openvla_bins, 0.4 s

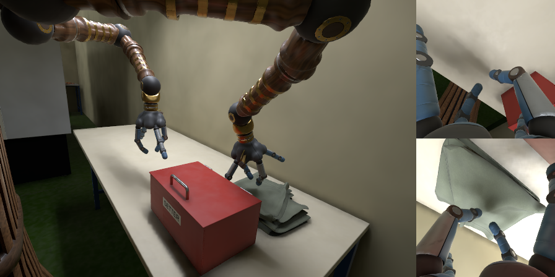R 184 160 830, 26 87 42, -42 -29 86, 30, tips 0 -25 179, 143 0 158, 0 25 179, -145 0 158. L -259 49 954, -7 96 28, 81 -12 57, 30, tips 0 25 179, 146 0 158, 0 -24 179, -145 0 159. Base. Camera 496, 6 -96 -28

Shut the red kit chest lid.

126 128 127 128 128 128 38 128 128 128 128 128 129 128 128 128 128 128 128 128 128 128 128 128 128 39 128 128 128 128 128 128 128 128 128 128 128 128 128 128 128
